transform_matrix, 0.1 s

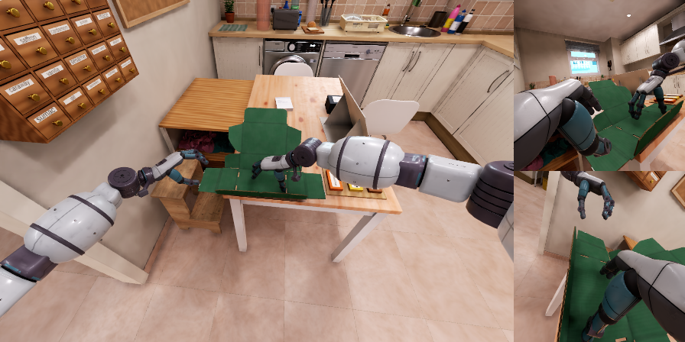R 729 -9 774, 3 6 -100, 41 91 7, 119, tips 21 -14 152, 30 130 154, 6 130 154. L 701 278 846, 27 -67 -69, -76 30 -58, 69, tips 22 -15 153, 29 -103 155, 6 -105 155. Base. Head 4 48. Camera 202 5 1424, 67 5 -74, 7 -100 0
right matrix: -0.910 0.414 0.027 0.729 0.415 0.908 0.061 -0.009 0.001 0.067 -0.998 0.774; gripper: 0.119; thumb: 0.021 -0.014 0.152; index: 0.030 0.130 0.154; middle: 0.006 0.130 0.154
left matrix: -0.596 -0.758 0.266 0.701 -0.680 0.300 -0.669 0.278 0.428 -0.579 -0.694 0.846; gripper: 0.069; thumb: 0.022 -0.015 0.153; index: 0.029 -0.103 0.155; middle: 0.006 -0.105 0.155
base: 0.000 0.000 0.000
head: 0.071 0.837

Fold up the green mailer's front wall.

right matrix: -0.881 0.472 0.031 0.717 0.473 0.878 0.068 -0.013 0.005 0.074 -0.997 0.773; thumb: 0.022 -0.013 0.152
left matrix: -0.501 -0.823 0.269 0.724 -0.712 0.215 -0.668 0.278 0.492 -0.526 -0.694 0.844; gripper: 0.072; thumb: 0.022 -0.012 0.153; index: 0.030 -0.104 0.155
head: 0.073 0.836
